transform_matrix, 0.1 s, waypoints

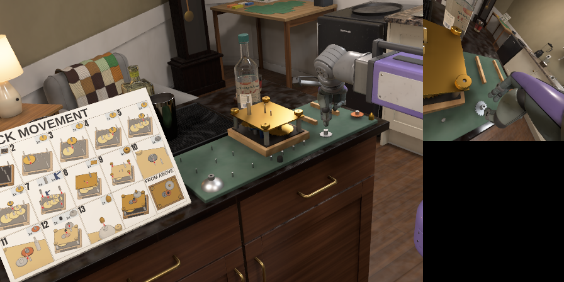R 632 135 67, 0 0 -100, 90 -43 0, 22, tips 15 29 122, 23 66 123, 6 66 123, -9 31 78, -18 32 70. Base. Camera -411 626 599, 88 -13 -45, -21 -97 -12
matrix: 0.432 0.902 -0.001 0.632 0.902 -0.432 -0.003 0.135 -0.003 0.001 -1.000 0.067; gripper: 0.022; thumb: 0.015 0.029 0.122; index: 0.023 0.066 0.123; middle: 0.006 0.066 0.123; ring: -0.009 0.031 0.078; little: -0.018 0.032 0.070
base: 0.000 0.000 0.000

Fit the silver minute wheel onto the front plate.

matrix: 0.392 0.920 -0.001 0.631 0.920 -0.392 -0.004 0.132 -0.004 0.001 -1.000 0.059; index: 0.023 0.066 0.124; ring: -0.008 0.031 0.078; little: -0.018 0.033 0.071
base: 0.000 -0.001 0.000
